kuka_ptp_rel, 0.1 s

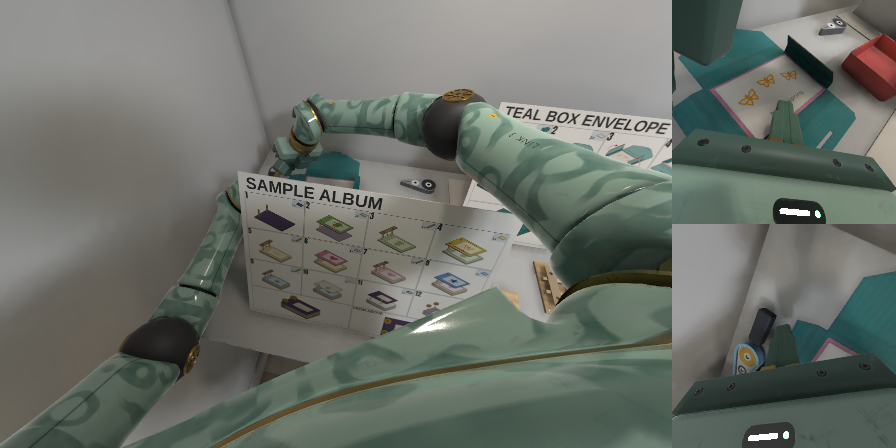R joints 82 16 -99 52 -98 53 12, 649 -73 35, 27 37 -89, 17 -93 -34, 0. L joints 40 -6 -33 60 -135 65 -82, 535 -124 19, 16 -84 -52, -98 -18 0, 0. Torso joints 321. Base. Camera 135 -24 543, 50 -19 -85, -36 -93 0

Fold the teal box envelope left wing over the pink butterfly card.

R: PTP_REL {A1 -0.49, A2 -0.80, A3 0.26, A4 -1.54, A5 0.36, A6 -0.08, A7 -0.98}
